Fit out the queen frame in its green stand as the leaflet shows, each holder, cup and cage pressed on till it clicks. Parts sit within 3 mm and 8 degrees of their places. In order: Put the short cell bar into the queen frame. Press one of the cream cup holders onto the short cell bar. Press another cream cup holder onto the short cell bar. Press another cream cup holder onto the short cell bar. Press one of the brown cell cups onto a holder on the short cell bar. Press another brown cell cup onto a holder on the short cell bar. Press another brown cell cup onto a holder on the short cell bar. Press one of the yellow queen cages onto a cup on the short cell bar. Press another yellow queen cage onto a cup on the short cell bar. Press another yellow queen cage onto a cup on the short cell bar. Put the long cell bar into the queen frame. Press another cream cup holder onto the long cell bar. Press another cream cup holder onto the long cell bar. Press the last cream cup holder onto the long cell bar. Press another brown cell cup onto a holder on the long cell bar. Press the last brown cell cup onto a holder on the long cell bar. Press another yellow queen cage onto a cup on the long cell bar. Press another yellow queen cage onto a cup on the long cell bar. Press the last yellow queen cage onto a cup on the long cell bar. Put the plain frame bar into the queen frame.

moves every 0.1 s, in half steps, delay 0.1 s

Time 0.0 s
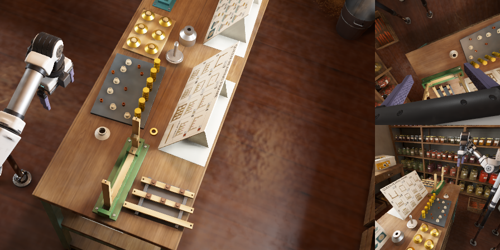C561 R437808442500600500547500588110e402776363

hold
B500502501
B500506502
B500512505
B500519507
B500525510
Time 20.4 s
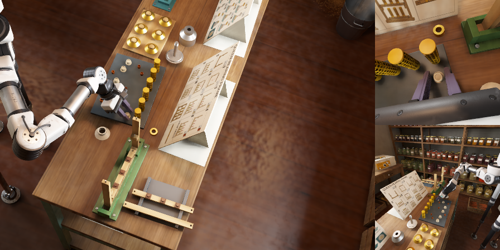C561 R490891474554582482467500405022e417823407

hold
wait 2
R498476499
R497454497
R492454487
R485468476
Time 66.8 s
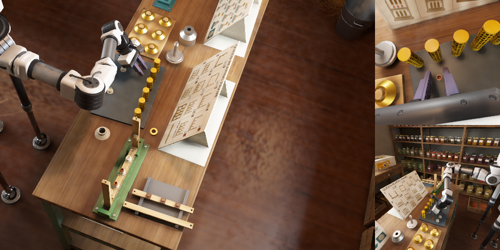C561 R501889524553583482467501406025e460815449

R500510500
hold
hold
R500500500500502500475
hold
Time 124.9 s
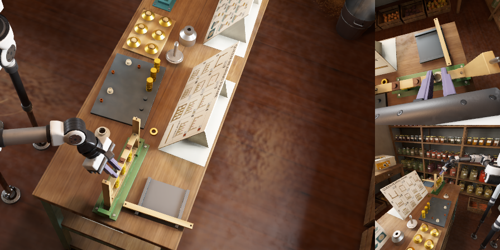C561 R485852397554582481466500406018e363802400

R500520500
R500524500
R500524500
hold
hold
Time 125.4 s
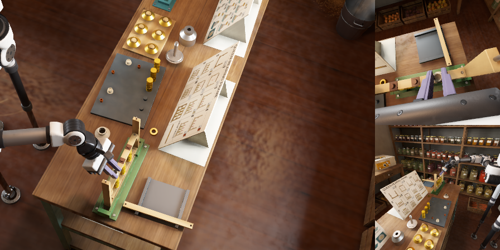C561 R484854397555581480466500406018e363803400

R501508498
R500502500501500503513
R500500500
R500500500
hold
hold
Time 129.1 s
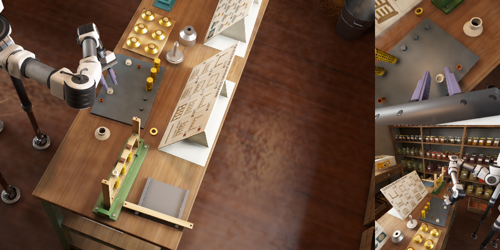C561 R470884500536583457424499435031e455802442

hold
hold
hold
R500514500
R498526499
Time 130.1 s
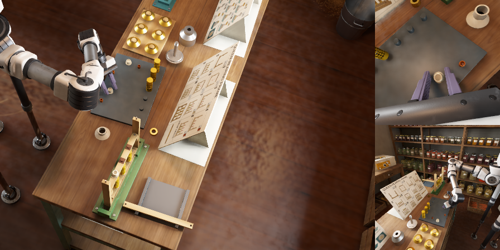C561 R470891500536583457424499435031e456806443

R500500500500500500478
hold
hold
hold
hold
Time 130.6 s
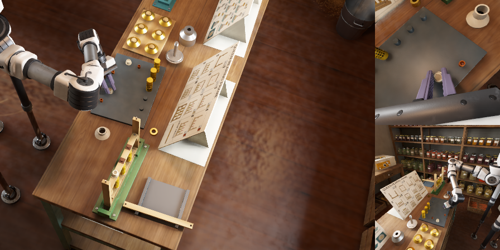C561 R470891500536583457424499435018e456806443

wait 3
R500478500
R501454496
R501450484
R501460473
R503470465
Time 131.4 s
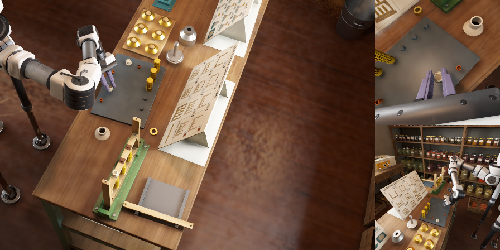C561 R470882497536583457424500435018e452800438

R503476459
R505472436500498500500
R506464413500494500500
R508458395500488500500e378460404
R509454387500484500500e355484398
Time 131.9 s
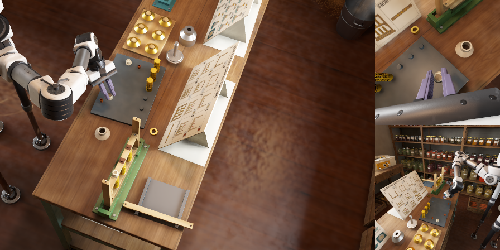C561 R472873478538583459427499432018e433790420

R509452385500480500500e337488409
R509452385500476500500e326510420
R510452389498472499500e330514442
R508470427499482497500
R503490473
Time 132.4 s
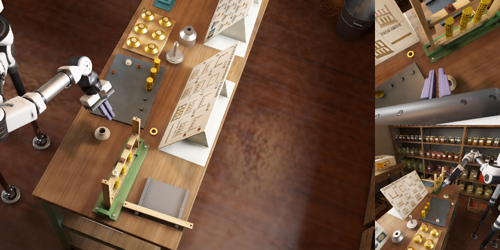C561 R474862452545583467441500419007e397791403

hold
R500500500500500500500
R499502504500502500520
R495508521501506503500
R491518545504510506500
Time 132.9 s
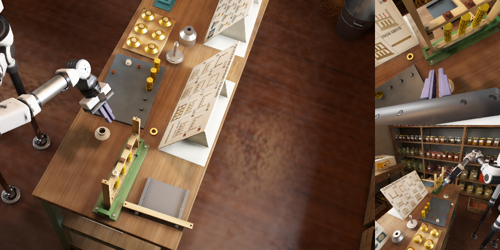C561 R474862453545583467441500420007e395791403

R487526570506516506500
R484532583508520507500
R484532585508522509500
R484530577506520508500
R486522561504514506500
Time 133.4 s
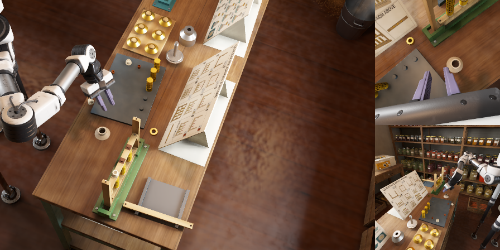C561 R470869471535587465429500430027e415795408

R490516541505510504500
R495508520
hold
hold
B499499500
B497493500
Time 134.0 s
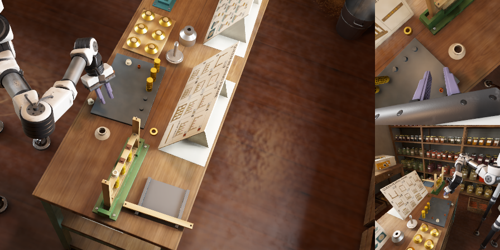C561 R468872478530589466425500434027e427799413

B493484500
B489474500
R498498499500500500500 B486468500
B485467500
R500500500 B487471500
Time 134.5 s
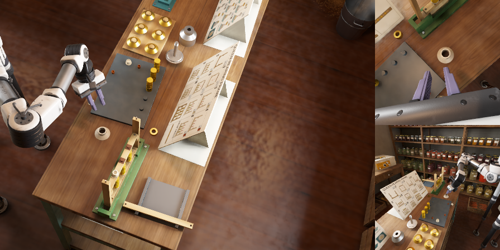C561 R459871467530589466425500434027e417799403

B490477500
B494487500
hold
hold
hold
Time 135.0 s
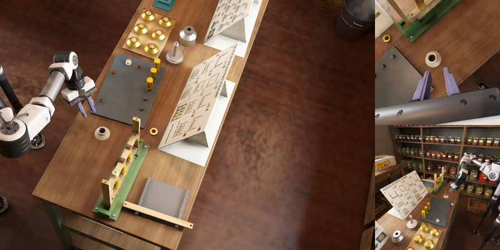C561 R454871462530589466425500434027e412799398

hold
hold
hold
hold
R496510524500502500500
R490520554501504503500
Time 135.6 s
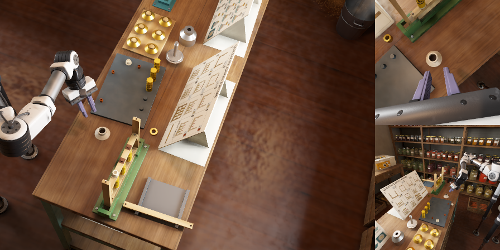C561 R454872463530589466425500434027e414799399

R486530586503508503500
R480538603503510503500
R480544597503508503500
R484544577501506503500
R491540545
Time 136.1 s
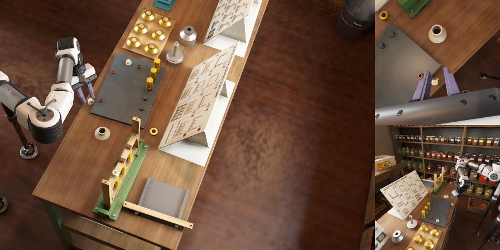C561 R449881485525590466420499439027e437809419

R496534518
R499522502502500501500
R502508501
R500502500
hold
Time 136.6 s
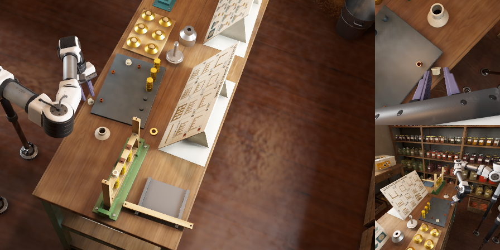C561 R449887489525591466420499440027e439813422

hold
hold
R501506503504506501497
R503510505507510504500
R503516505509514505500
R503518505509514505500
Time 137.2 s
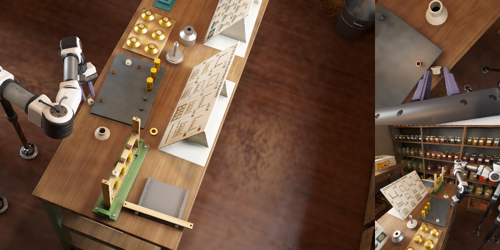C561 R449889490521592468417499444026e438815421

R501522504
R499524502502504501500
R500522500
R500518500
R500510500
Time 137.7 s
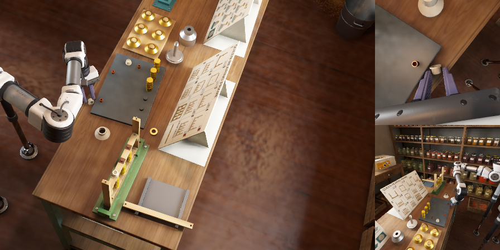C561 R449894491517594470414500449024e438819421

hold
hold
R500500500500500500485
hold
hold
hold
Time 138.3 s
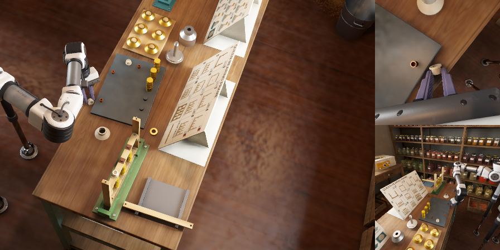C561 R449895491518594470414500449018e438819421

hold
hold
R500476500
R500452500502500501500
R502444501505500504500
R507454504509500505500
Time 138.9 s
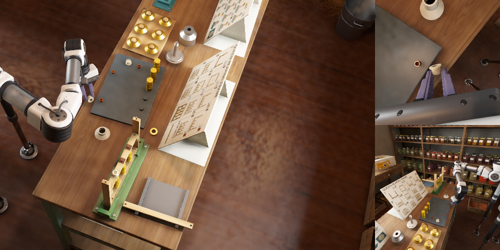C561 R449889491517594471414500449018e438817420

R511474506516502510500
R516492508523502512500
R522502510536504519500
R525502515547504524500
R526500515552504526500
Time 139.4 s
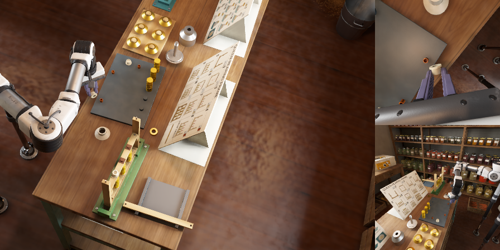C561 R454884493502600497413500451018e428822409

R526498517552504526500
R521498513547504524500
R519496513542504520500
R521494513544504521500
R524494517550504526500e471580505
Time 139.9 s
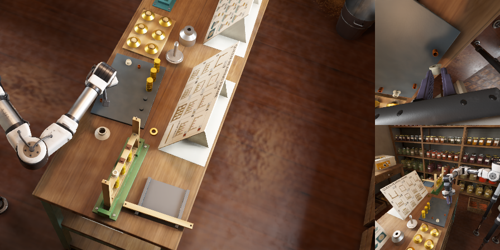C561 R460883497481590539411501454018e417838403

R526492515552504528500e475582513
R527492513549504525500
R524492510540504520500
R518496508529502514500
R513510506520502511500
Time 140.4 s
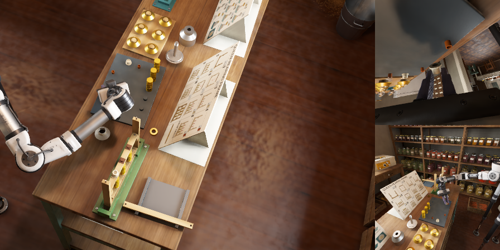C561 R466881500467564569410500457018e414853406

R509526505513500506500
R506534502507500504500
R502532501
R500520500
R500510500
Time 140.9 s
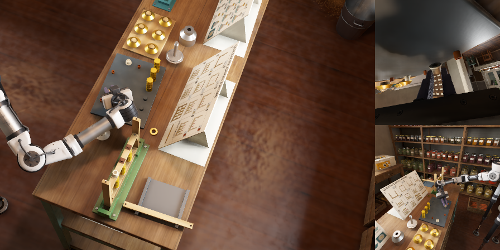C561 R468887501464556575409499458018e413860410

hold
hold
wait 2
R500502500
R500506500
R500500500
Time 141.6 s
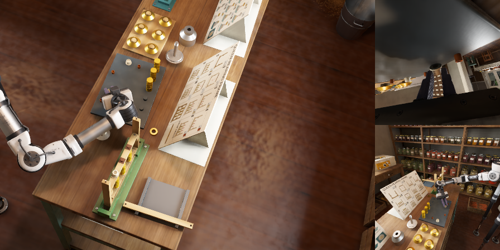C561 R468888501464556575409499458018e413860410

hold
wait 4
R500500500500500500514
hold
hold
hold
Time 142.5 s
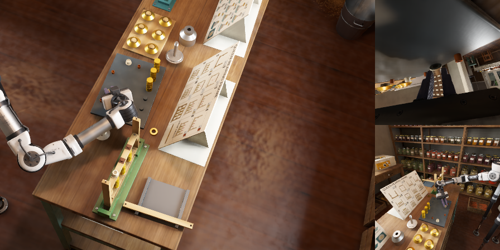C561 R468888501464556575409499458018e413860410

hold
hold
hold
R502486494
R506468487
